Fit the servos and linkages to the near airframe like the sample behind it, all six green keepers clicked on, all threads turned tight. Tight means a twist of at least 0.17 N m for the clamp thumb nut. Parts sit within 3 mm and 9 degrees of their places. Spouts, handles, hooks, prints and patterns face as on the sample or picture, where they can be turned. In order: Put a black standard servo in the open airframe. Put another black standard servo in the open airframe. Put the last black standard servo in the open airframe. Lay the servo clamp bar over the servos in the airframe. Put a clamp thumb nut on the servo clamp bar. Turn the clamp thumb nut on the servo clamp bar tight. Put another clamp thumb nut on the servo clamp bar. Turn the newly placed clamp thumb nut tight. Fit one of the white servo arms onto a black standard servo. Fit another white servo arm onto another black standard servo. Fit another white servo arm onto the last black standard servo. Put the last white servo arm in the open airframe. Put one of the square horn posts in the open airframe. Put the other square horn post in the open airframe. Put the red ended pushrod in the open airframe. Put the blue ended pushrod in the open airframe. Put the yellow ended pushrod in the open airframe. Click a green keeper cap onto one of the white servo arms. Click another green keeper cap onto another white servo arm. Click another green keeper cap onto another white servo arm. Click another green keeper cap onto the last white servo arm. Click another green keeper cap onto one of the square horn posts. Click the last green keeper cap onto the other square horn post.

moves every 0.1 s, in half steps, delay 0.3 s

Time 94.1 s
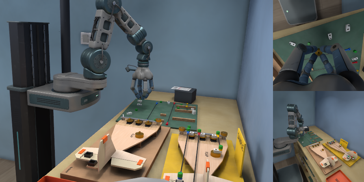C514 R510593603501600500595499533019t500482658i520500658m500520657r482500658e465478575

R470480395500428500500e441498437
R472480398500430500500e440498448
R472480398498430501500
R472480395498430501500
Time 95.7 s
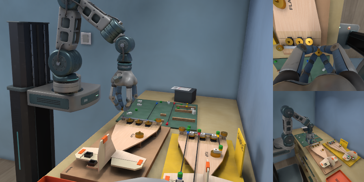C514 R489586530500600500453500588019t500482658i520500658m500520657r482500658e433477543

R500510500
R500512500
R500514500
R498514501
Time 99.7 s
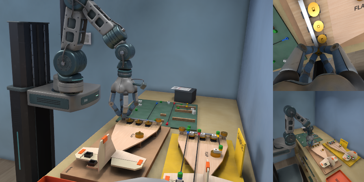C514 R489593531500600500400500491017t500483658i518500657m500519657r482500658e439477543

Rt500507497i491500496m500492496r510500495
R499502498500496500500t500502499i497500499m500497499r504500499
R499502498500484500500t500499500i501500500m500501500r499500500
R499500498500448500500t500497500i503500500m500503500r497500500
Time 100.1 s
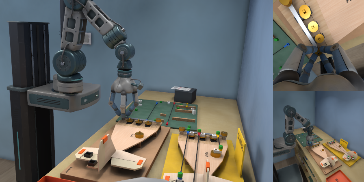C514 R489593531500600500400500501017t500482658i518500657m500519657r482500658e439477543

R499502498500410500500t500495500i505500500m500505500r495500500
R500502500500394500500
R500500500500392500500i502500500m500501500r498500499
R501498502500390500500m500499500r498500499
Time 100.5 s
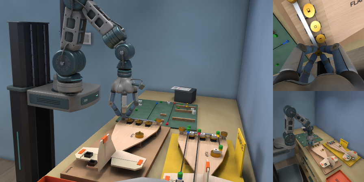C514 R489593531500600500401500484021t500481658i520500658m500520657r480500659e439477543

R500500500500390500500m500499500r499500499
R500500500500390500500
R500500500500392500500
R500500500500392500500m500501501r501500500
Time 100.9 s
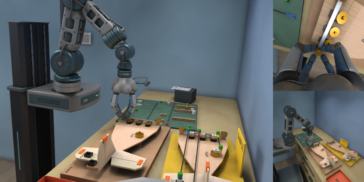C514 R489593530500600500443500418027t500477658i523500658m500523657r476500658e439478542

R500500500500392500500
R500500500500390500500
R500500500500390500500
R500500500500392500500
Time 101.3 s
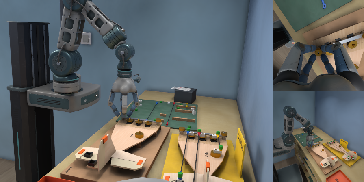C514 R489593530500600500521500402027t500477658i523500658m500523657r476500657e439478542

R500500500500392500500
R500500500500390500500
R500500500500390500500e494506495
R500500500500392500500
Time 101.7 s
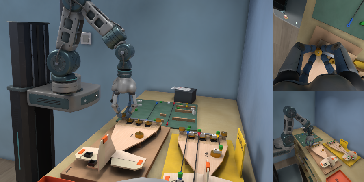C514 R489593530500600500586500448028t500477658i523500658m500524658r477500657e438478541

R498500501500392500500
R501500502500392500500
R500500500500392500500
R499498498500390500500
